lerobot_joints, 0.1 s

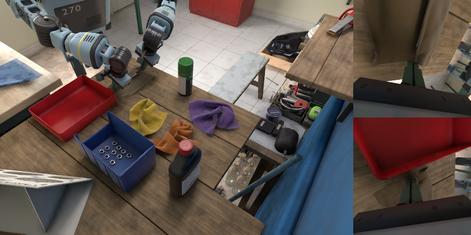R joints 109 -1 -97 38 -81 102 -67, 563 -69 35, -39 -12 -91, -87 -26 41, 2. L joints 100 24 -82 75 97 -96 -21, 505 111 33, -39 -13 -91, -87 -27 41, 2. Torso joints 402. Base. Camera 1390 -309 750, -54 38 -75, 58 81 -1
{"right_j1.pos": 108.7, "right_j2.pos": -1.3, "right_j3.pos": -96.8, "right_j4.pos": 38.0, "right_j5.pos": -80.7, "right_j6.pos": 101.6, "right_j7.pos": -67.0, "right_grip.pos": 2, "left_j1.pos": 100.3, "left_j2.pos": 23.5, "left_j3.pos": -81.9, "left_j4.pos": 75.2, "left_j5.pos": 97.3, "left_j6.pos": -95.7, "left_j7.pos": -21.2, "left_grip.pos": 2, "t1.pos": 401.8, "forward.pos": 0.0, "left.pos": 0.0, "turn_left.pos": 0.0}

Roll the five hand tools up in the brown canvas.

{"right_j1.pos": 108.5, "right_j2.pos": -1.3, "right_j3.pos": -97.1, "right_j4.pos": 38.0, "right_j5.pos": -81.1, "right_j6.pos": 101.1, "right_j7.pos": -66.9, "right_grip.pos": 4, "left_j1.pos": 100.1, "left_j2.pos": 23.4, "left_j3.pos": -81.9, "left_j4.pos": 74.9, "left_j5.pos": 97.1, "left_j6.pos": -95.5, "left_j7.pos": -21.4, "left_grip.pos": 3, "t1.pos": 401.8, "forward.pos": 0.0, "left.pos": 0.2, "turn_left.pos": 0.0}
